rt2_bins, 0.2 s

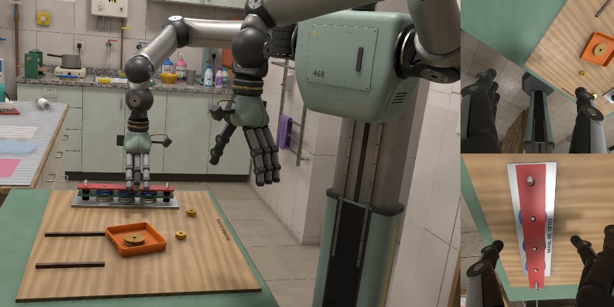R 451 -421 84, 0 0 -100, 53 85 0, 115, tips 0 -68 145, 23 102 129, 0 65 147, -23 103 129. L 542 63 262, 0 0 -100, 0 -100 0, 126, tips 0 76 145, 23 -74 147, 0 -74 147, -23 -74 147. Base. Camera 1247 709 527, -70 -67 -24, -71 70 9

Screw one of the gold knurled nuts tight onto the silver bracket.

0 120 144 133 128 128 171 57 128 133 128 128 128 128 128 123 128 128 128 128 128 128 128 128 128 128 0 128 128 128 128 128 128 128 128 128 128 128 128 128 128 128
